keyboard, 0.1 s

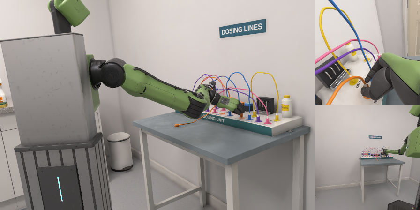R 400 335 1335, 62 65 44, 59 -2 -81, 5, tips 15 32 124, 16 61 125, 7 44 74, -10 41 66. Base. Camera 1220, -2 19 98, 100 9 0

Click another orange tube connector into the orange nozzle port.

> x5 thumb 0 1 0 index 0 -1 0
